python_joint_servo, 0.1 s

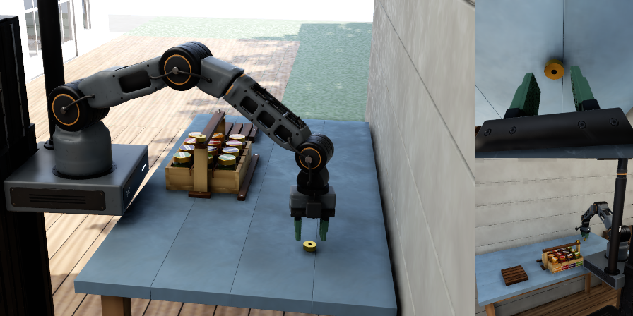R joints 17 61 64 0 55 -112, 622 -172 846, 0 0 -100, 100 8 0, 44. Torso joints 513. Base. Camera 562 -1474 1492, -8 94 -34, 100 8 1
arm.servo_j([0.299, 1.067, 1.112, 0.005, 0.966, -1.949])
arm.gripper.move(0.044)
torso.move(0.513)
base.move(0.000, 0.000, 0.000)

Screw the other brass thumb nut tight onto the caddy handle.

arm.servo_j([0.299, 1.074, 1.111, 0.005, 0.958, -1.947])
